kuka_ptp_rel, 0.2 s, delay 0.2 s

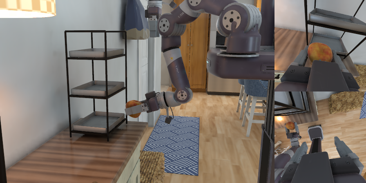R joints 0 15 -9 120 0 55 0, 394 -190 430, 0 0 -100, 0 -100 0, 94. L joints -33 61 49 92 28 -90 10, 448 62 130, 95 -5 -32, -6 -100 -1, 74. Torso joints 911. Camera 179 1158 435, 21 -96 -20, -98 -22 0

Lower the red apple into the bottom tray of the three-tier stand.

R: PTP_REL {A1 0.03, A2 -0.06, A3 0.00, A4 0.06, A5 0.01, A6 -0.02, A7 -0.04}
L: PTP_REL {A1 -0.65, A2 0.30, A3 -0.30, A4 -0.58, A5 0.89, A6 0.28, A7 -0.30}
L: GRIP(69.0)
